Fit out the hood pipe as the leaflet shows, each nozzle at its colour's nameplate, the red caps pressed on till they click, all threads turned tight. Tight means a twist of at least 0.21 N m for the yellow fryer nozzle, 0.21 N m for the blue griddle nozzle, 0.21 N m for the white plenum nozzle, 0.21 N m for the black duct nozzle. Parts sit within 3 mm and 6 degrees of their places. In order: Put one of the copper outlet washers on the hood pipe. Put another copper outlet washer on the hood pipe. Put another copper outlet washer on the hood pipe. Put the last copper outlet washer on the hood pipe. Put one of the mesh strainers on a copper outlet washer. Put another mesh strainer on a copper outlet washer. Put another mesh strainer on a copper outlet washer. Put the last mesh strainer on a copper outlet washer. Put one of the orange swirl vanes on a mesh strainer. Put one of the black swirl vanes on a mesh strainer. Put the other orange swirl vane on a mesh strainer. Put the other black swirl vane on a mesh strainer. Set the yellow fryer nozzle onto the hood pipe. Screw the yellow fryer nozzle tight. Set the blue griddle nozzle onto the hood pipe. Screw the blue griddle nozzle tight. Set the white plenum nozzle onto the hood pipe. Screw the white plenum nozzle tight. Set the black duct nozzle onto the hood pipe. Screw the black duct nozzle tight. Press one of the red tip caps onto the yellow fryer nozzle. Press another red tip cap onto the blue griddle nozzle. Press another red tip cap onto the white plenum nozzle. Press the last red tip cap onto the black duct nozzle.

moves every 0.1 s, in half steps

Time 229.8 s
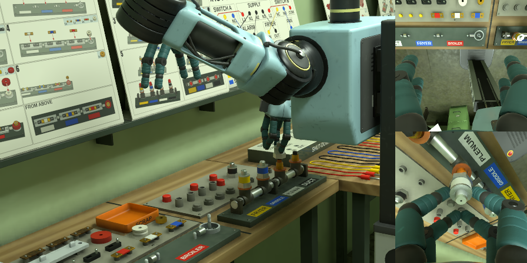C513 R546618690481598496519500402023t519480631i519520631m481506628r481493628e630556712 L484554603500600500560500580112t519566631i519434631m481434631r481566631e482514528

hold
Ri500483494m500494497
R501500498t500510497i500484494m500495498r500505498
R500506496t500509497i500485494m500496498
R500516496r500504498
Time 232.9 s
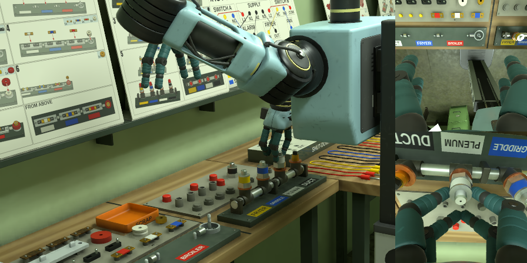C513 R547625693485598511439500421023t518480630i519519631m481505627r481494627e626561712 L484554603500600500560500580112t519566631i519434631m481434631r481566631e482514528

R513498509500640500500
R516498508500640500500e465516503
R516498503502640501500
R518500500502640501500
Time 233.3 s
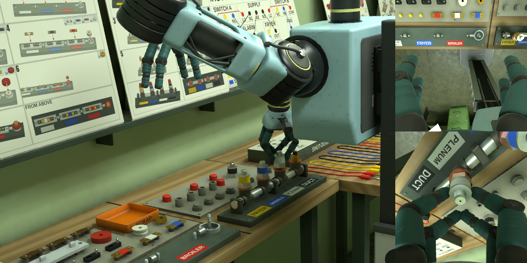C513 R550625695498598519400500492023t518480630i519519631m481505627r481494627e621564712 L485554603500600500560500580112t519566631i519434631m481434631r481566631e482514528

R518500495500640500500
R517498493500640500500
R514500489500640500500t500513496i500481493m500491496r500509496
R513500486500640500500
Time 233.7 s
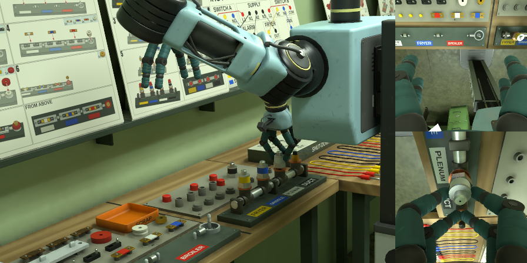C513 R553625694513598514428500569023t518479631i519518631m481505627r481494627e618568712 L484554603500600500560500580112t519566631i519434631m481434631r481566631e482514528

R510500485500638500500e493512496
R506500483500640500500e496504498
R503498481500640500500i500483493m500492496r500508496
R498500481500640500500
